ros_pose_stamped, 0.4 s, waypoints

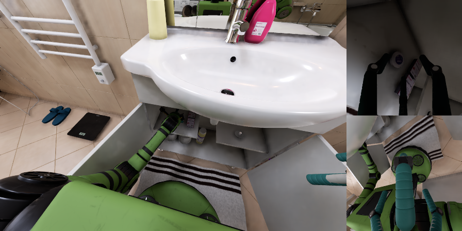R 214 -226 451, 14 26 -96, 10 -96 -25, 102. L 624 108 58, 81 -3 -58, 58 -2 81, 74. Camera 125 18 659, 62 15 -77, 24 -97 0
right_pose: {position: {x: 0.2145, y: -0.2262, z: 0.4513}, orientation: {x: -0.988, y: -0.039, z: -0.074, w: 0.128}}
right_gripper: {position: 0.1020}
left_pose: {position: {x: 0.6242, y: 0.1079, z: 0.0584}, orientation: {x: 0.639, y: 0.620, z: 0.316, w: 0.329}}
left_gripper: {position: 0.0741}

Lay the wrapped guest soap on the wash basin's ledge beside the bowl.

right_pose: {position: {x: 0.2144, y: -0.2262, z: 0.4513}, orientation: {x: -0.988, y: -0.039, z: -0.074, w: 0.128}}
left_pose: {position: {x: 0.6562, y: 0.1040, z: 0.0355}, orientation: {x: 0.639, y: 0.619, z: 0.316, w: 0.329}}
